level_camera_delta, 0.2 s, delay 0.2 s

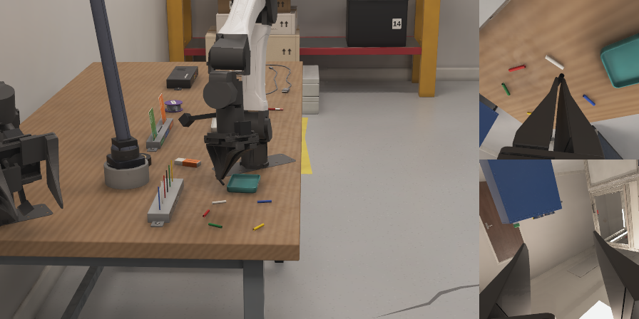R -350 511 1241, 54 28 -79, 83 -4 55, 75. L -53 577 1571, 3 97 -22, 77 12 63, 4. Camera 636, -1 33 94, 100 2 0

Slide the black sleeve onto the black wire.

R500500500 L482501514517490522497
